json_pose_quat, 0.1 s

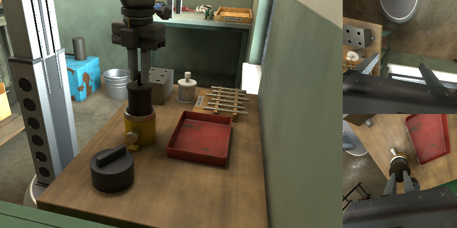R 504 -403 172, 1 0 -100, 98 -19 1, 19. L 442 118 242, 0 0 -100, 0 100 0, 110. Camera 738 -982 403, -23 85 -47, 96 27 4
{"right": {"position": [0.504, -0.403, 0.172], "rotation": [0.000, 0.772, 0.636, 0.004], "gripper": 0.019}, "left": {"position": [0.442, 0.118, 0.242], "rotation": [0.000, 0.000, -1.000, 0.000], "gripper": 0.110}}

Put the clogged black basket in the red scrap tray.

{"right": {"position": [0.540, -0.393, 0.198], "rotation": [-0.001, 0.772, 0.636, 0.002], "gripper": 0.008}}
